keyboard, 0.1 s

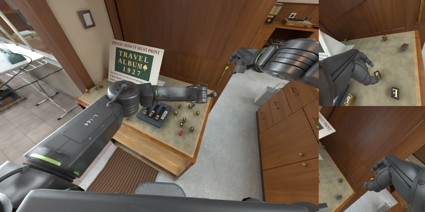R 287 226 397, 2 88 47, 4 -47 88, 19, tips 12 17 104, 12 61 105, 6 36 63, -9 34 55, -18 32 50. L 191 477 428, 25 97 7, 28 0 -96, 19, tips 12 -18 104, 13 -61 105, 5 -37 62, -8 -34 55, -18 -33 50. Base. Camera 539, 0 76 65, 100 0 0

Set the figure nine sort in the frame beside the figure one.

L> f6 s1
